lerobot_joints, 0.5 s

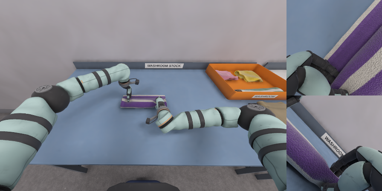R joints 76 46 -87 115 28 -102 137, 563 -88 826, 53 -1 -85, 85 -2 53, 17, tips 14 24 105, 17 54 106, 4 55 105. L joints 90 35 -74 63 111 -95 75, 601 93 831, -52 1 -86, -86 2 52, 22, tips 13 -21 105, 18 -56 107, 3 -56 106. Torso joints 179. Base. Head 0 34. Camera 190 0 1296, 69 0 -72, 0 -100 0
{"right_j1.pos": 76.0, "right_j2.pos": 45.8, "right_j3.pos": -86.8, "right_j4.pos": 114.8, "right_j5.pos": 27.9, "right_j6.pos": -101.7, "right_j7.pos": 136.5, "right_grip.pos": 21, "right_thumb_x.pos": 14.0, "right_thumb_y.pos": 24.4, "right_thumb_z.pos": 104.7, "right_index_x.pos": 17.3, "right_index_y.pos": 53.6, "right_index_z.pos": 105.6, "right_middle_x.pos": 3.8, "right_middle_y.pos": 54.9, "right_middle_z.pos": 105.4, "left_j1.pos": 90.1, "left_j2.pos": 34.7, "left_j3.pos": -73.9, "left_j4.pos": 63.1, "left_j5.pos": 110.7, "left_j6.pos": -95.2, "left_j7.pos": 74.8, "left_grip.pos": 28, "left_thumb_x.pos": 12.8, "left_thumb_y.pos": -21.2, "left_thumb_z.pos": 105.1, "left_index_x.pos": 17.5, "left_index_y.pos": -56.2, "left_index_z.pos": 106.5, "left_middle_x.pos": 3.4, "left_middle_y.pos": -55.9, "left_middle_z.pos": 106.4, "t1.pos": 179.3, "forward.pos": 0.0, "left.pos": 0.0, "turn_left.pos": 0.0, "pan.pos": 0.0, "tilt.pos": 34.3}

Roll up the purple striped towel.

{"right_j1.pos": 76.0, "right_j2.pos": 45.8, "right_j3.pos": -86.9, "right_j4.pos": 114.5, "right_j5.pos": 27.8, "right_j6.pos": -101.4, "right_j7.pos": 136.5, "right_grip.pos": 3, "right_thumb_x.pos": 13.1, "right_thumb_y.pos": 26.5, "right_thumb_z.pos": 104.4, "right_index_x.pos": 17.4, "right_index_y.pos": 51.7, "right_index_z.pos": 105.2, "right_middle_x.pos": 3.8, "right_middle_y.pos": 52.6, "right_middle_z.pos": 104.9, "left_j1.pos": 89.4, "left_j2.pos": 40.3, "left_j3.pos": -74.8, "left_j4.pos": 76.7, "left_j5.pos": 97.9, "left_j6.pos": -87.9, "left_j7.pos": 82.1, "left_grip.pos": 76, "left_thumb_x.pos": 12.8, "left_thumb_y.pos": -2.6, "left_thumb_z.pos": 104.4, "left_index_x.pos": 17.5, "left_index_y.pos": -74.5, "left_index_z.pos": 105.9, "left_middle_x.pos": 3.4, "left_middle_y.pos": -75.1, "left_middle_z.pos": 105.7, "t1.pos": 179.1, "forward.pos": 0.0, "left.pos": 0.0, "turn_left.pos": 0.0, "pan.pos": 0.0, "tilt.pos": 34.2}
